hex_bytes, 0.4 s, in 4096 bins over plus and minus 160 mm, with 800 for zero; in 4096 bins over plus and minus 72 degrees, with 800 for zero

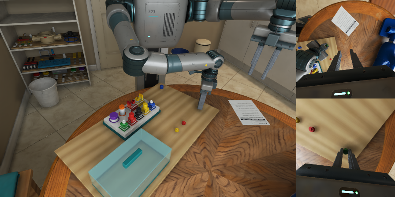R 291 587 708, 0 100 0, 29 0 96, 20. L 430 327 595, 0 100 0, 76 0 -65, 36. Camera 1382, 2 61 79, 100 -3 0

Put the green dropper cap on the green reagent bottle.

C0D53E6C08097F93ECEC17FB7FE7FF800800800B7E
